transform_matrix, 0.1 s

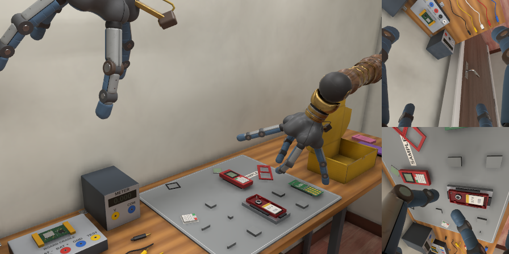R 520 -194 136, 44 5 -90, -34 94 -11, 38, tips 0 -29 179, 146 0 157, 0 29 179, -146 0 158. L 703 407 503, 48 14 -87, -87 19 -45, 195, tips 0 110 179, 110 0 179, 0 -110 179, -110 0 179. Camera 229 787 606, 50 -80 -34, -85 -53 1
right matrix: -0.835 -0.336 0.436 0.520 -0.350 0.935 0.051 -0.194 -0.425 -0.110 -0.899 0.136; gripper: 0.038; thumb: 0.000 -0.029 0.179; index: 0.146 0.000 0.157; middle: 0.000 0.029 0.179; ring: -0.146 0.000 0.158
left matrix: -0.099 -0.874 0.476 0.703 -0.973 0.186 0.139 0.407 -0.210 -0.449 -0.868 0.503; gripper: 0.195; thumb: 0.000 0.110 0.179; index: 0.110 0.000 0.179; middle: 0.000 -0.110 0.179; ring: -0.110 0.000 0.179

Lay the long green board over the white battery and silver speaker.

right matrix: -0.935 -0.090 0.344 0.493 -0.097 0.995 -0.004 -0.249 -0.341 -0.038 -0.939 0.132; index: 0.145 0.000 0.158; middle: 0.000 0.029 0.180
left matrix: -0.099 -0.874 0.475 0.705 -0.973 0.186 0.139 0.408 -0.210 -0.449 -0.869 0.502
